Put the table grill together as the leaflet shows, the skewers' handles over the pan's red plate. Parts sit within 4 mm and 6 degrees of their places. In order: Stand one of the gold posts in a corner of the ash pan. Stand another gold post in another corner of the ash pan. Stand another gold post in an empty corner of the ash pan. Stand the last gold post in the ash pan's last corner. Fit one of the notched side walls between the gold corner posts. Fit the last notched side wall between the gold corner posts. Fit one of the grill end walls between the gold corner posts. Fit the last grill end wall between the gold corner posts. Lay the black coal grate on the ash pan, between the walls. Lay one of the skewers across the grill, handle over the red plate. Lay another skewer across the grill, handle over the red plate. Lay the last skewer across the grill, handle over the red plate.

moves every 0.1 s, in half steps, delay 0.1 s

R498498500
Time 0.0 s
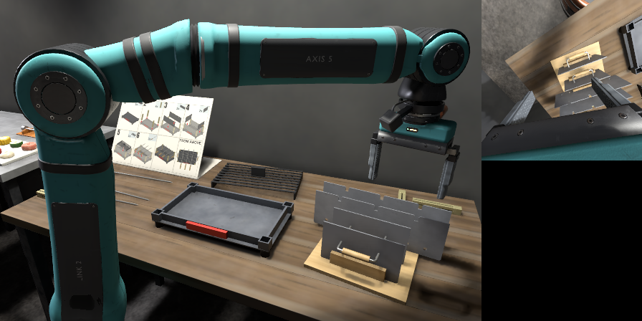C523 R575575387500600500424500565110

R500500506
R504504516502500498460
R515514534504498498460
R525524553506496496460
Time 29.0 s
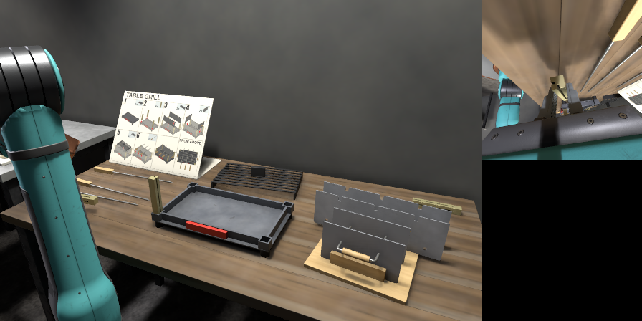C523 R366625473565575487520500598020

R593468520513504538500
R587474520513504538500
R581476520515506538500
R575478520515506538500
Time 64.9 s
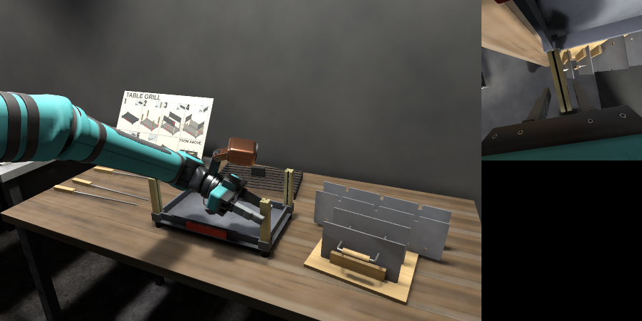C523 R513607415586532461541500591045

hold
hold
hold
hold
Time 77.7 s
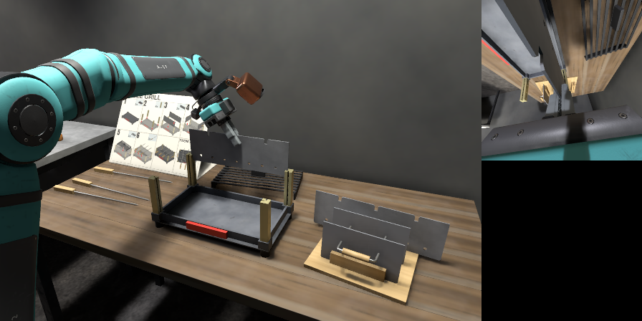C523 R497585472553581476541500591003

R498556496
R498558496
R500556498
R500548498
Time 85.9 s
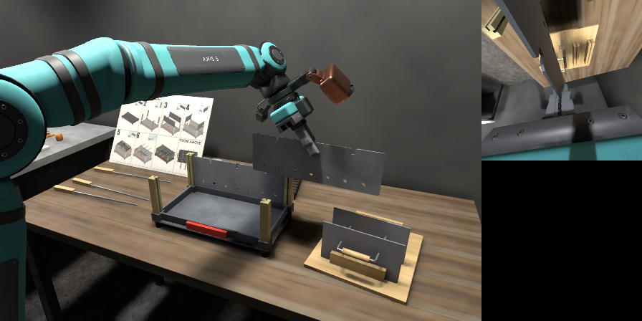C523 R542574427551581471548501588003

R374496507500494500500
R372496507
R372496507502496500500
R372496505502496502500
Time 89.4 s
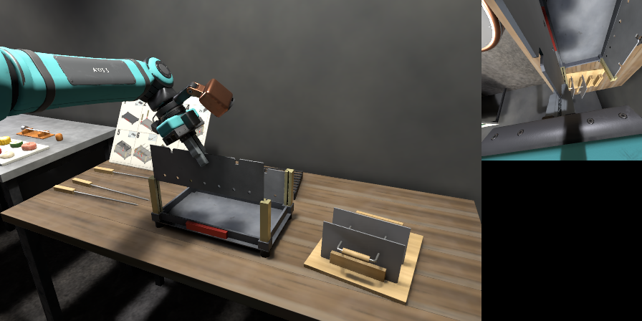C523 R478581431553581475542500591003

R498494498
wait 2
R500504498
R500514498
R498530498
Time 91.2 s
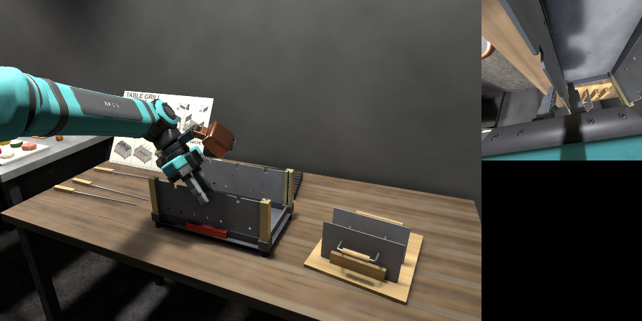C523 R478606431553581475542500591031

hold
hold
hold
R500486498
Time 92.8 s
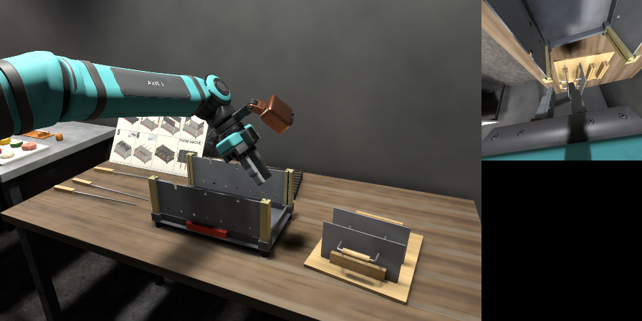C523 R515590423555578470547501589027

R621512473498506492500
R621512473498506492500
R621512473498504492500
R621514475496506492500
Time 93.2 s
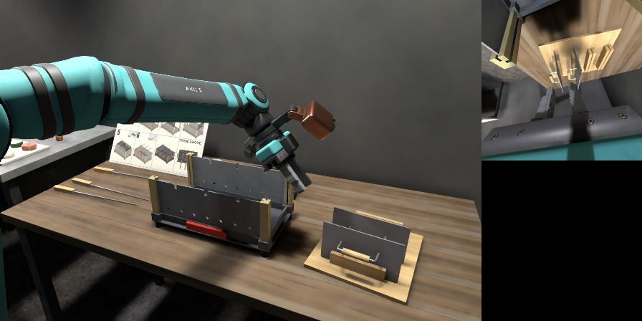C523 R538593419557575467550500587027

R621516475498506492500
R619516475498504492500
R615516475498502494500
R600516479498502496500
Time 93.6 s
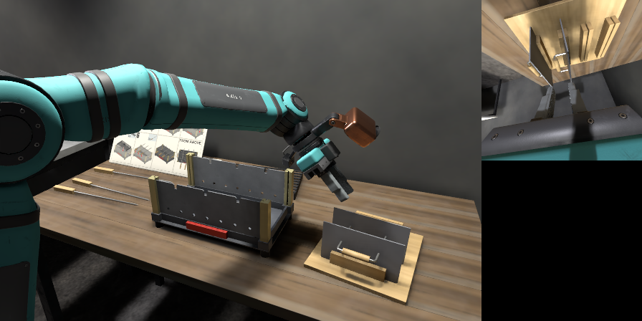C523 R559595415559573464553500585027

R580516484498502496500
R548516491
R522516495
hold
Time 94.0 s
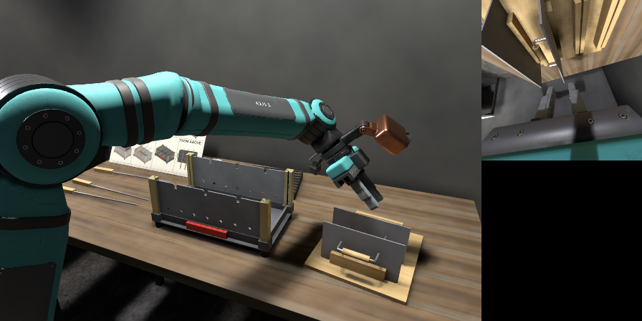C523 R575599411559571462554500584027

hold
R498498498
hold
hold
R498512498
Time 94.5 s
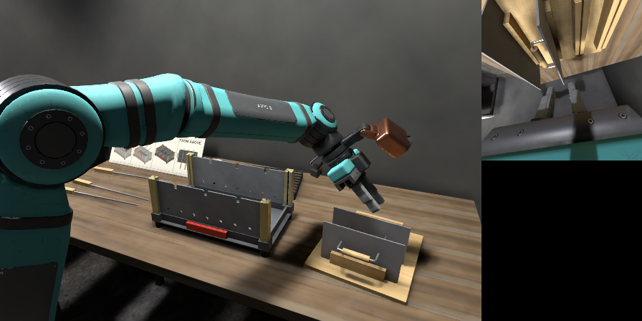C523 R576601411560571462554500584027

R496530498
R498550498
R498558500
R498554500
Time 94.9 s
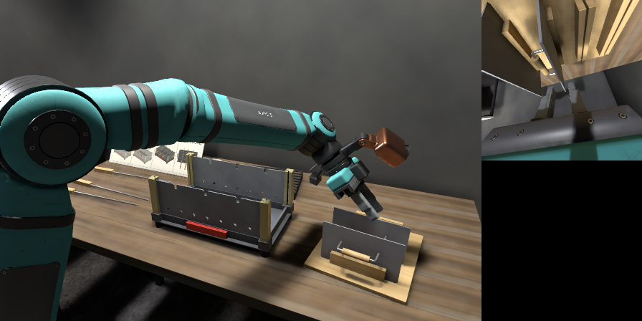C523 R576606411560571462554500584027

R498540500
R498524500
R498512500
hold
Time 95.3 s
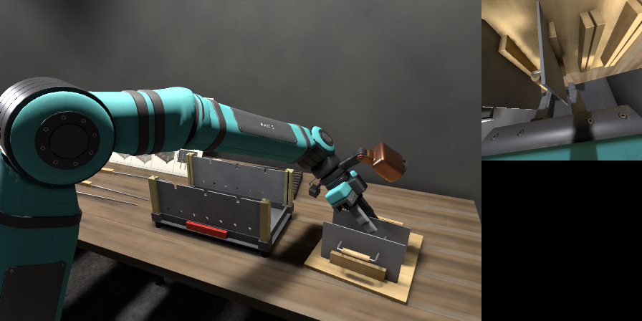C523 R576615411560571462554500584027

R498498498
R498498498500500500474
hold
hold
hold
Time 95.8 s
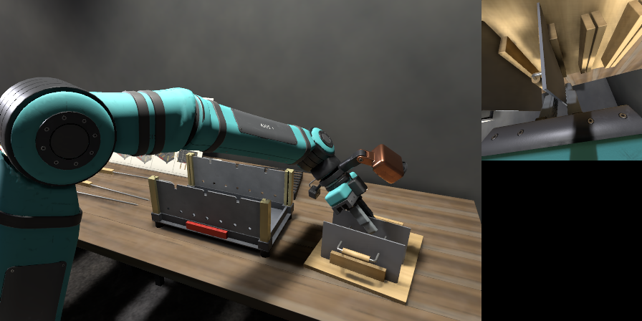C523 R576615411560571462554500584006

hold
hold
R498486498500500500500
R498474498
R498454498
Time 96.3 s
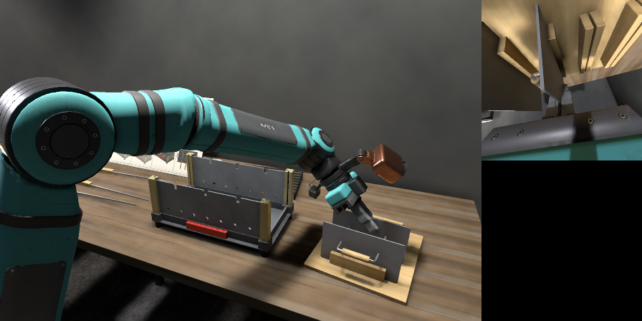C523 R576615411560571462554499584003

R496440500
R490426504500492500500
R484416508500482500500
R474418515500470498500
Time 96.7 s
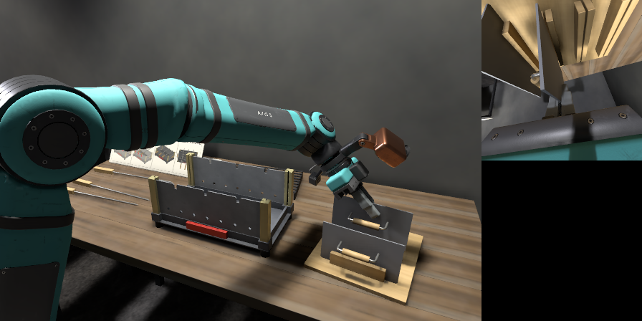C523 R575604412560571464551500586003

R464434519500462498500
R459450523500458498500
R457460525500456500500
R459466525500456500500
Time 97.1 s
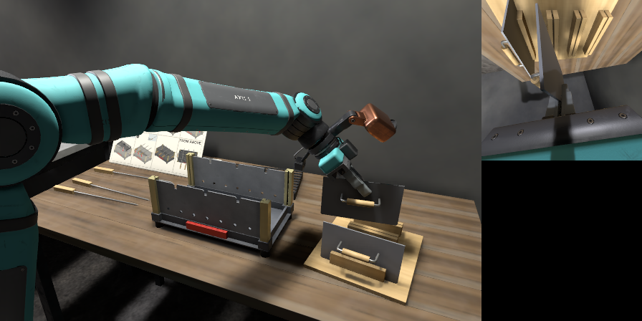C523 R569592415568570480529500596003

R459470523500456500500
R459474521502456500500
R459476521502456500500
R459476521500456500500
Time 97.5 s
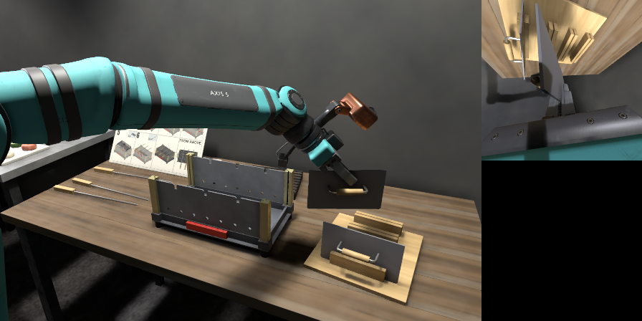C523 R561588420571571500500500600003

R459478523500456500500
R457478523500456500500
R457480521502456500500
R457480521500456500500
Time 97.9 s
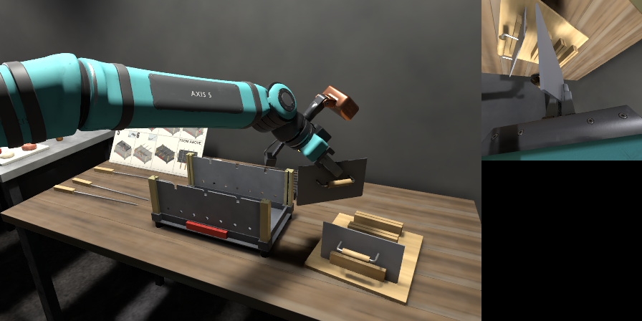C523 R554584424568571520472500596003

R455482521500456500500
R455482523500456500500
R453480523502456500500
R451478521502456502500
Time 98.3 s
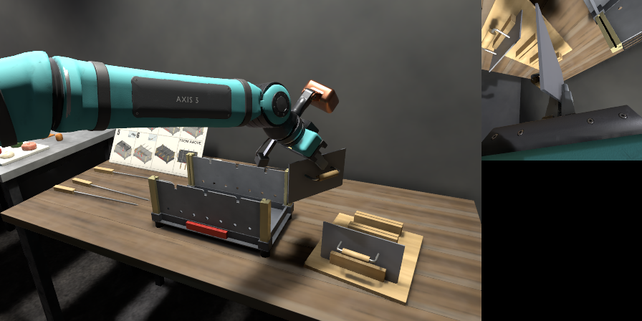C523 R545581429560571538446501584003

R449478521500456502500
R447480523500456500500
R443480525500456500500
R437478526500456500500
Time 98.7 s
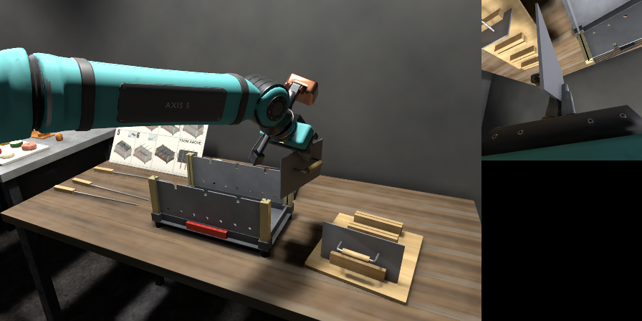C523 R536578433546571553424501565003

R435478526500458502500
R443486521500466502500
R456494517502478502500
R474498509502488500500
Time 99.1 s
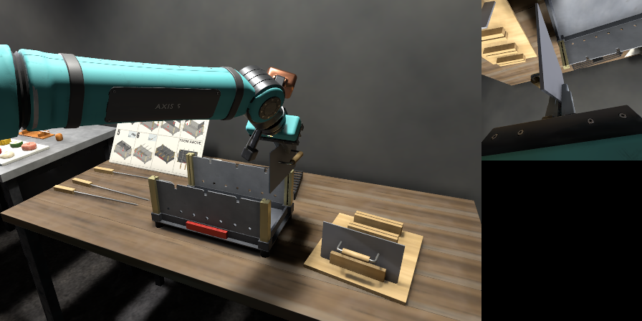C523 R525575438532571563411500545003

hold
hold
hold
hold
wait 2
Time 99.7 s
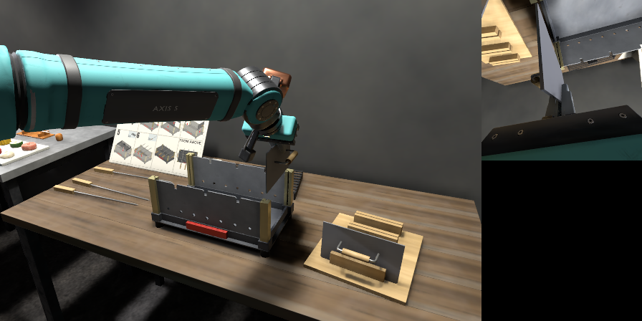C523 R523576439530571564409500542003

R500502500498500500500
R500510500
R500514500
R500512500
R498510498
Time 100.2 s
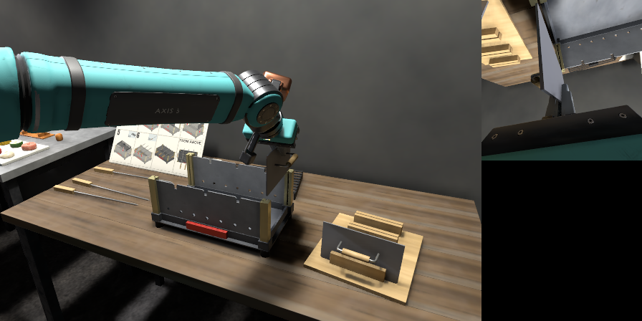C523 R523578439529571564409500542003

R498510498
R498510498
R498508498
R498508498
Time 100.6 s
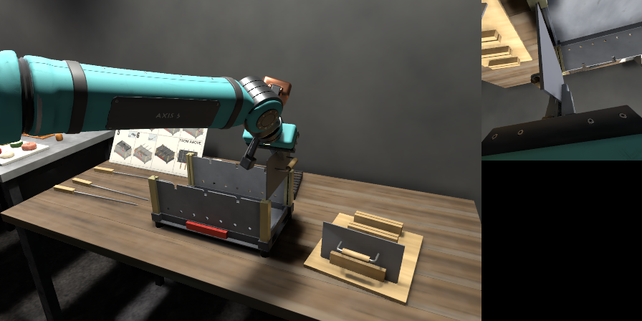C523 R523581439530571564409501542003

R498506498
hold
hold
hold
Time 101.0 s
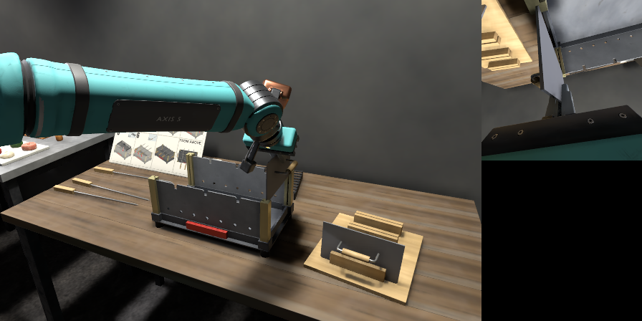C523 R523582439529571564409500542003

R498506498
R498516498
R498532498
R500544498
R498554498
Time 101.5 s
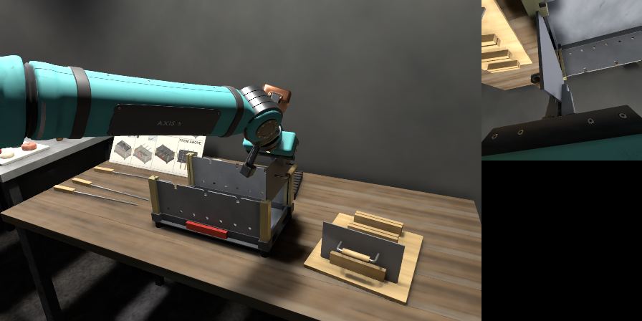C523 R523586439530571564409501542003

R498558498
R498558498
R498558498
R498552498
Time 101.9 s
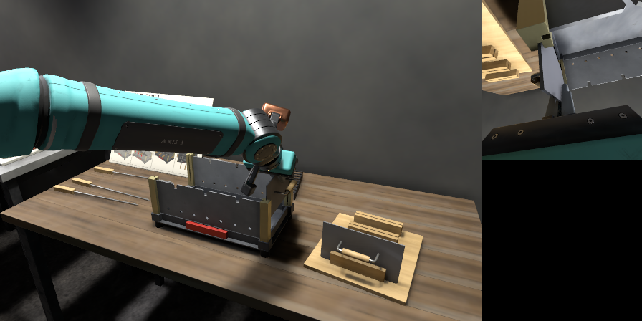C523 R523597439530571564409500542003

R498538498
R498524498
R498512498500500500524
R498504498
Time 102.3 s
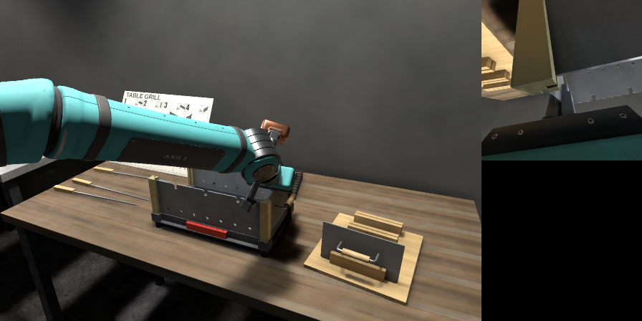C523 R523606439529571564409500542003

hold
hold
hold
hold
R500488500
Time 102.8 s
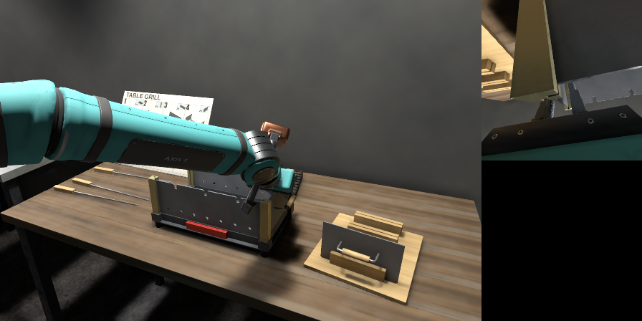C523 R523607439529571564409500542027

R500474498
R506450494500496500500
R514436486500490500500
R527444473500478500500
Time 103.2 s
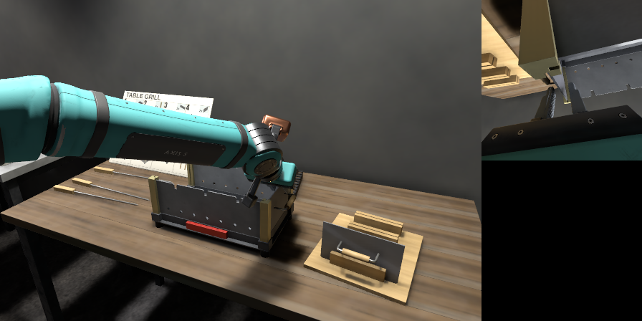C523 R524601439528571564408500540027

R537464463500466500500
R543484459502458500500
R541492459502456500500
R535494461502456500500
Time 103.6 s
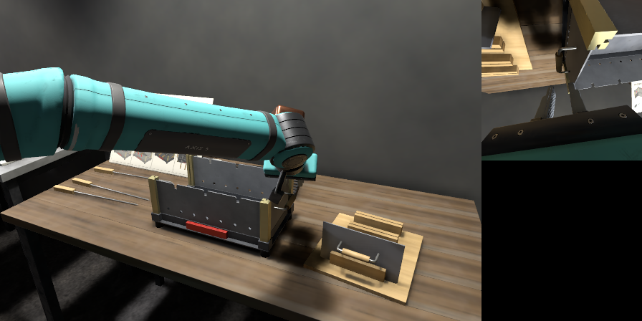C523 R531595432514571569402500519027

R531498463500456500500
R529498465500458500500
R529500467500458500500
R529500467500458502500
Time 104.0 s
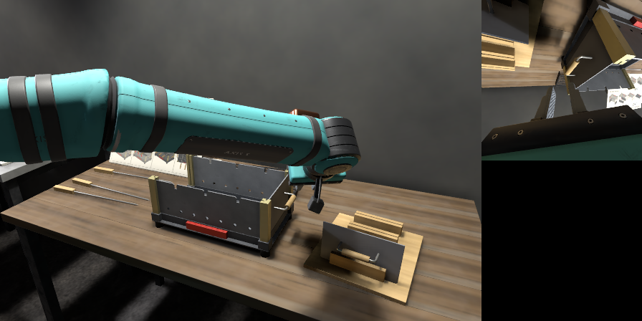C523 R537595425494571570400501491027

R527502467500456502500
R527502467500456500500
R527502465500456500500
R527502465498458500500
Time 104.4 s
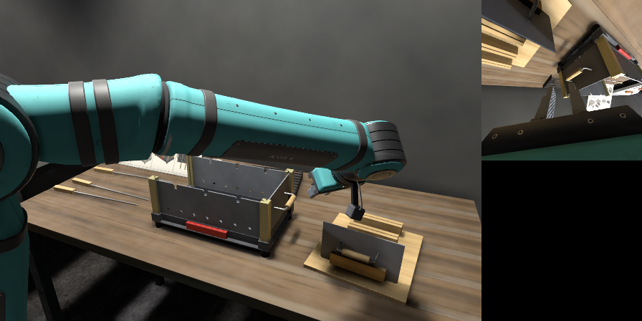C523 R543595419474570566407501463027

R529502463498458500500
R531504461500456500500
R533504459500456500500
R537504457500456500500
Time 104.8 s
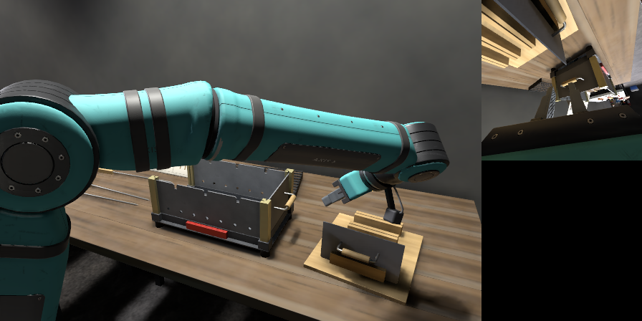C523 R549596412457571556421501438027

R539504455500458500500
R543508453500462500500
R541512455498466500500
R529514469498478500500
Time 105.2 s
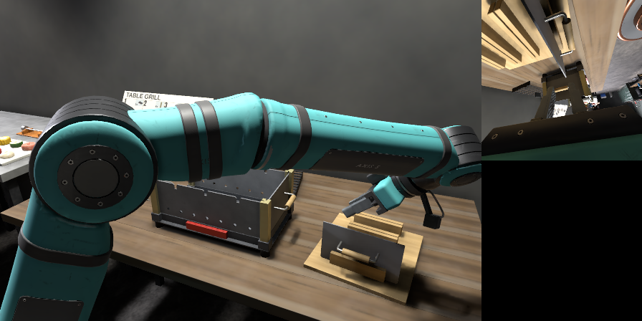C523 R557598403444571543440501420027

R512514486
R500508496
hold
hold
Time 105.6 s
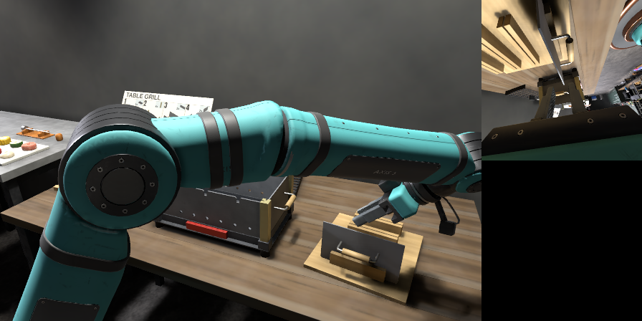C523 R560600400441571539446501416027

hold
hold
hold
R496498502
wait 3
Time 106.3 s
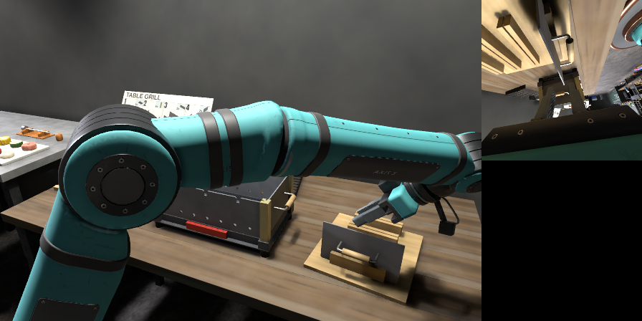C523 R560601400441571539446501416027

R496512502
R494530502
R496552502
R496560500
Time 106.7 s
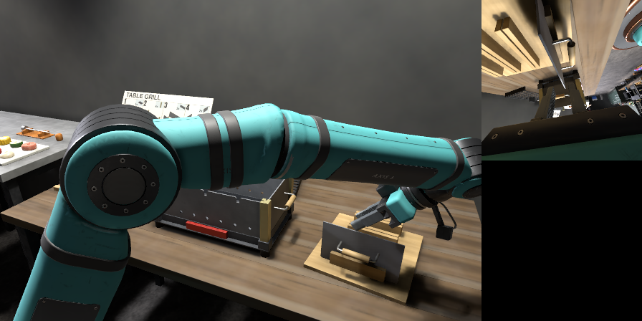C523 R560605400441571539446501416027

R498554500
R498540500
R498524500
R498512500
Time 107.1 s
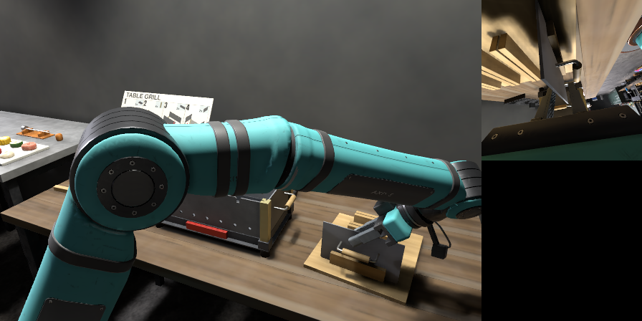C523 R560614401441571539446501416027

R498502500
hold
R496498498500500500474
hold
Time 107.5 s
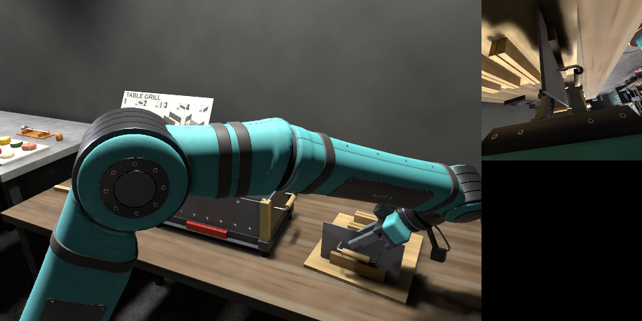C523 R560616401441571539446501416027

hold
R498496500
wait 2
R498484500
R498470500
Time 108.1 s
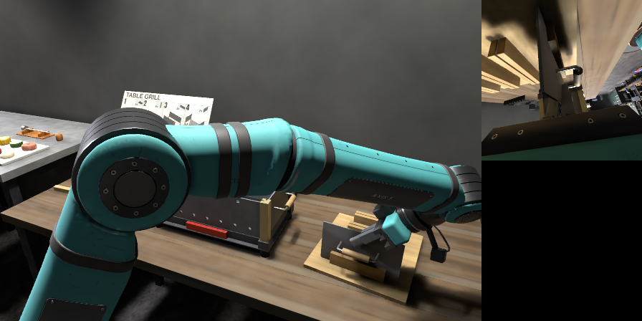C523 R560616400441571539446501416003

R498450500
R496436500
R490416506500504500500
R480400513500508500500
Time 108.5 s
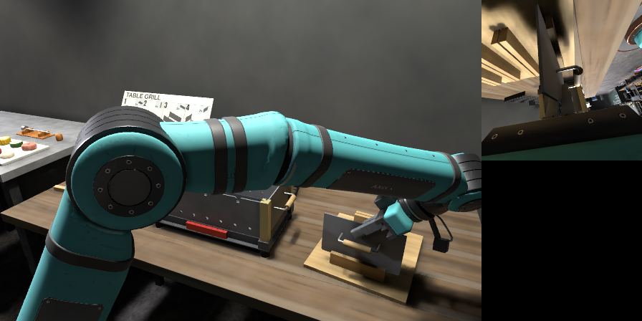C523 R560609401441571538446501416003

R459394527500516500500
R439398538502522500500
R425406550502528500500
R417414554502530500500
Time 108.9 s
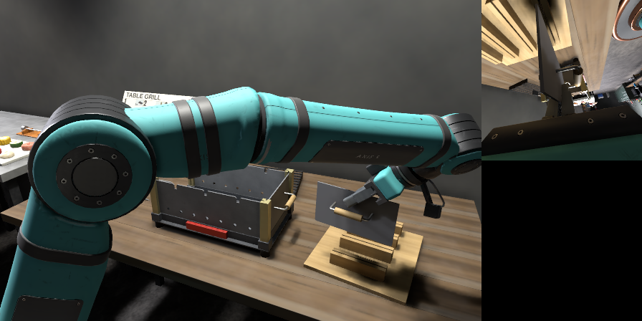C523 R553591405444571544438500421003

R411424558500534500500
R407434560500536500500
R404442564500540500500
R402450565500540500500
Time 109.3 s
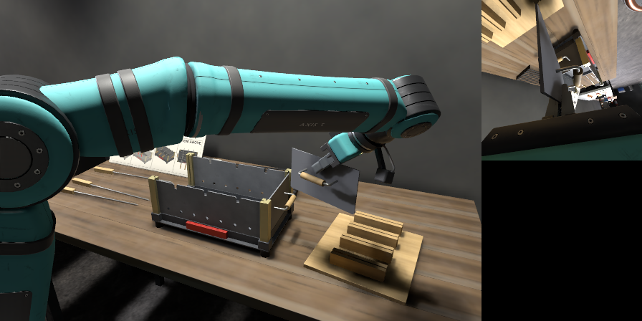C523 R540578414453571553425500434003

R400458565502542500500
R400466567502542500500
R398476569502544500500
R396484569500544500500
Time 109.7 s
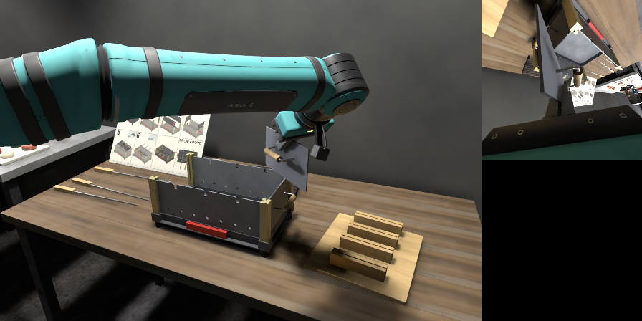C523 R520569429471571565409500459003

R396490567500544500500
R396494565500544498500
R396500565500542498500
R396502565502542500500
